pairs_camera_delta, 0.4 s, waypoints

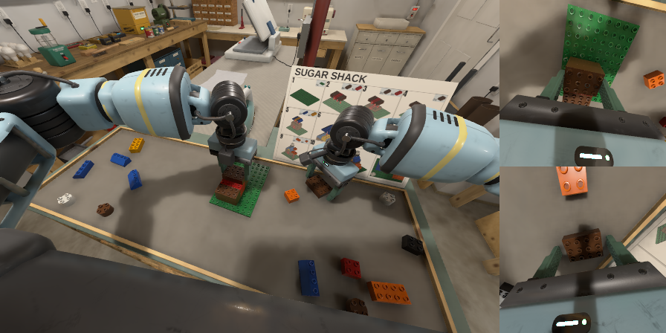R 212 55 507, 0 66 75, -45 -68 59, 84. L -41 16 485, 0 66 75, 93 27 -24, 63. Base. Head 10 49. Camera 443, 0 -66 -75

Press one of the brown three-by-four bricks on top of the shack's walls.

R: position x=+0 y=-1 z=+1 rotation rx=-0.1 ry=+0.0 rz=+0.0 | L: position x=+0 y=+1 z=-1 rotation rx=-0.2 ry=-0.5 rz=+0.4 grip=-10 | base forward=+0 left=+0 turn_left=+0.0
